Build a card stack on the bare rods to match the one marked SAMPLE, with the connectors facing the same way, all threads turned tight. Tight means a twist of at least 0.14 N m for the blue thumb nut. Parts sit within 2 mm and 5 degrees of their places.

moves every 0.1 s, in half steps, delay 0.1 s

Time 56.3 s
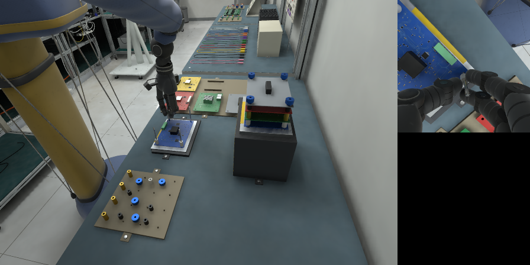C538 R458620438494600504449493586000t500487676i515512678m485505676e446489338

R499510503t500501499i500498499
Rt500499500i500501500m500501500
Rt500498500i500502500m500503500
Rt500497500i500503500m500504500
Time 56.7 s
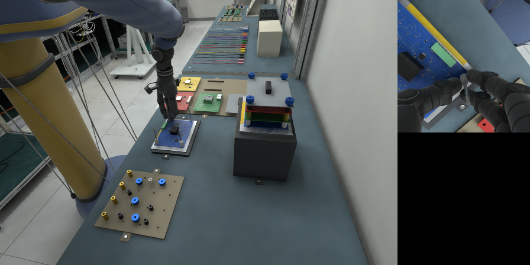C538 R458622438495600505449493586001t500485676i515513679m485506676e446490338

Rt500496500i500504500m500505500
hold
Rm500506501
Rm500506502
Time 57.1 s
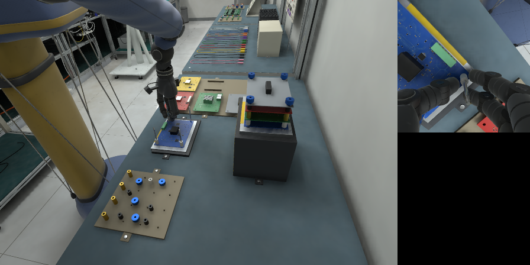C538 R458622438495600505449493586010t500482676i515517679m485511676e446490338

Rm500505502
Rm500503501
hold
Rm500501500
R498494501
R498482501
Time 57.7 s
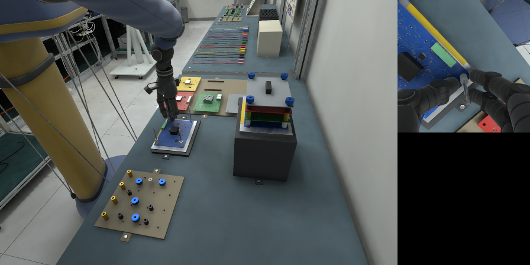C538 R458622438495600505449493586012t500482676i515517679m485516678e445490338

R499464503m500501500
R499444503
R498428501
R497424490500502500500e484454471
